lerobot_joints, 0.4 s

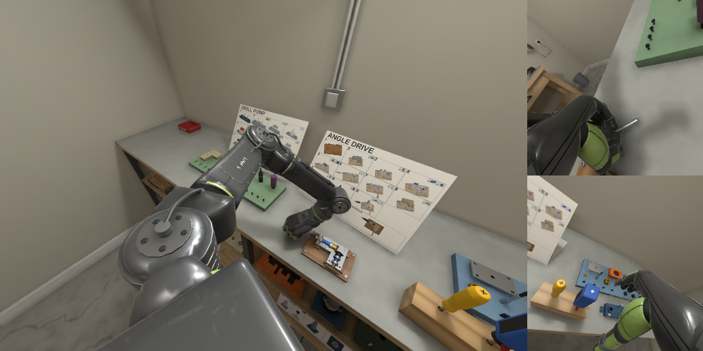R joints 92 51 -64 120 -109 99 -117, 457 -192 314, 0 0 -100, 100 0 0, 96, tips 15 -12 123, 21 106 124, 4 106 125, -13 107 122, -28 104 102. L joints 88 42 -121 92 99 -93 -163, 376 304 0, -1 0 -100, 86 -52 -1, 0, tips 18 -36 106, 19 -53 108, 7 -44 66, -9 -40 58, -21 -39 53. Torso joints 455. Base. Head 55 40. Camera 72 70 594, 44 63 -64, 82 -57 0
{"right_j1.pos": 92.1, "right_j2.pos": 51.5, "right_j3.pos": -63.6, "right_j4.pos": 120.4, "right_j5.pos": -109.3, "right_j6.pos": 98.6, "right_j7.pos": -117.5, "right_grip.pos": 100, "right_thumb_x.pos": 15.0, "right_thumb_y.pos": -12.0, "right_thumb_z.pos": 123.1, "right_index_x.pos": 21.1, "right_index_y.pos": 105.7, "right_index_z.pos": 124.2, "right_middle_x.pos": 4.0, "right_middle_y.pos": 106.3, "right_middle_z.pos": 125.3, "right_ring_x.pos": -12.5, "right_ring_y.pos": 106.7, "right_ring_z.pos": 121.6, "right_little_x.pos": -28.1, "right_little_y.pos": 104.4, "right_little_z.pos": 102.2, "left_j1.pos": 87.5, "left_j2.pos": 41.9, "left_j3.pos": -120.6, "left_j4.pos": 91.8, "left_j5.pos": 99.0, "left_j6.pos": -93.3, "left_j7.pos": -163.0, "left_grip.pos": 0, "left_thumb_x.pos": 17.6, "left_thumb_y.pos": -35.7, "left_thumb_z.pos": 105.7, "left_index_x.pos": 19.3, "left_index_y.pos": -53.1, "left_index_z.pos": 108.1, "left_middle_x.pos": 6.6, "left_middle_y.pos": -43.5, "left_middle_z.pos": 66.1, "left_ring_x.pos": -9.5, "left_ring_y.pos": -39.9, "left_ring_z.pos": 58.4, "left_little_x.pos": -21.1, "left_little_y.pos": -39.4, "left_little_z.pos": 53.1, "t1.pos": 455.4, "forward.pos": 0.0, "left.pos": 0.0, "turn_left.pos": 0.0, "pan.pos": 55.2, "tilt.pos": 39.9}

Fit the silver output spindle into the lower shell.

{"right_j1.pos": 91.7, "right_j2.pos": 51.6, "right_j3.pos": -63.8, "right_j4.pos": 120.7, "right_j5.pos": -109.6, "right_j6.pos": 98.3, "right_j7.pos": -117.3, "right_grip.pos": 100, "right_thumb_x.pos": 14.9, "right_thumb_y.pos": -12.0, "right_thumb_z.pos": 123.1, "right_index_x.pos": 21.1, "right_index_y.pos": 105.6, "right_index_z.pos": 124.3, "right_middle_x.pos": 3.9, "right_middle_y.pos": 106.3, "right_middle_z.pos": 125.3, "right_ring_x.pos": -12.6, "right_ring_y.pos": 106.7, "right_ring_z.pos": 121.6, "right_little_x.pos": -28.2, "right_little_y.pos": 104.3, "right_little_z.pos": 102.2, "left_j1.pos": 89.4, "left_j2.pos": 42.4, "left_j3.pos": -120.9, "left_j4.pos": 93.0, "left_j5.pos": 100.0, "left_j6.pos": -94.1, "left_j7.pos": -162.9, "left_grip.pos": 0, "left_thumb_x.pos": 17.9, "left_thumb_y.pos": -41.5, "left_thumb_z.pos": 102.7, "left_index_x.pos": 20.3, "left_index_y.pos": -47.4, "left_index_z.pos": 104.6, "left_middle_x.pos": 6.6, "left_middle_y.pos": -44.5, "left_middle_z.pos": 63.1, "left_ring_x.pos": -10.5, "left_ring_y.pos": -41.5, "left_ring_z.pos": 56.5, "left_little_x.pos": -21.0, "left_little_y.pos": -40.1, "left_little_z.pos": 52.2, "t1.pos": 458.7, "forward.pos": 0.0, "left.pos": 0.0, "turn_left.pos": 0.0, "pan.pos": 55.1, "tilt.pos": 39.9}
